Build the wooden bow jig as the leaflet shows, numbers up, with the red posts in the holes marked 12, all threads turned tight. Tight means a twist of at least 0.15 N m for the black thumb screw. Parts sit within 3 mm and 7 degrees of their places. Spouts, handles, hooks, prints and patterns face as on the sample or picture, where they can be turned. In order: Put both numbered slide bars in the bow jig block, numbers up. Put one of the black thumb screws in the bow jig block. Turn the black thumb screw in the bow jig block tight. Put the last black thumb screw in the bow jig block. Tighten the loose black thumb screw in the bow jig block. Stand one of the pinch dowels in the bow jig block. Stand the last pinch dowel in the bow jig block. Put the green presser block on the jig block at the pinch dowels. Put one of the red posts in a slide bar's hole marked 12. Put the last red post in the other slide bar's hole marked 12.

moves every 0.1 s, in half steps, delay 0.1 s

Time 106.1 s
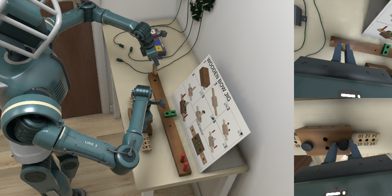C548 R505783463500600500557500418035e491728389 L523757542535593508522500403011e439710574

R500500500500388500500
R501500502500390500500
R501500502500390500500
R498500501500390500500
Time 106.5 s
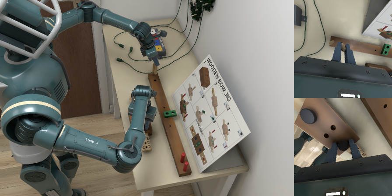C548 R505784463500600500600500495035e493724389 L523757542535593508522500403011e439710574

R500498500500390500500
R500500500500390500500
R500500500500390500500
R500500500500390500500
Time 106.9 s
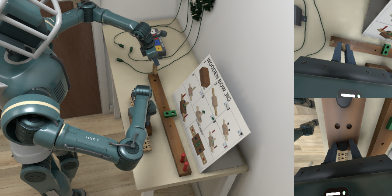C548 R505783463500600500579500561035e494720389 L523757542535593508522500403011e439710574

R500500500499390498500
R500500500499390498500
R500500500498390501500
R500500500498390501500
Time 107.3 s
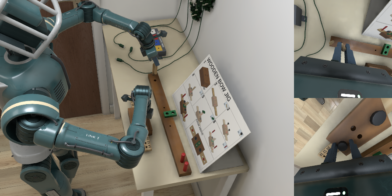C548 R505783463500600500510500600035e495716390 L523757542535593508522500403011e439710574

R500500500500390500500
R498500501500390500500
R500500500500390500500
R500500500500398500500
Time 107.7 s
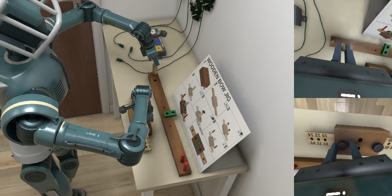C548 R505784463500600500435500576035e496713390 L523757542535593508522500403011e439710574

R500500500500436500500
hold
hold
R500500500500500500465
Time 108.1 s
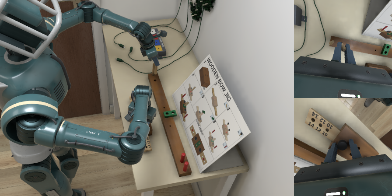C548 R505783463500600500411500545035e496713390 L523757542535593508522500403011e439710574

hold
hold
hold
hold
